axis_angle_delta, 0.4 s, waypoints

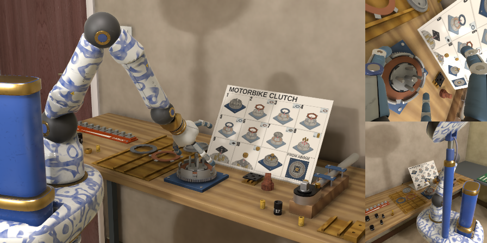R 358 -372 109, 71 -29 -64, -5 -93 36, 142, tips 0 -80 146, 70 40 146, -73 42 145. Base. Camera -1280 -765 693, 92 25 -28, 26 -96 0

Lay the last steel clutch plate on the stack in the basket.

position: 4.2 5.9 3.5; rotation: 0.60 0.72 -0.34 13.4; gripper: 11.9; thumb: 0.0 0.9 0.0; index: -1.3 -0.8 0.0; middle: 1.7 -0.9 0.1
base: 0.0 0.0 0.0
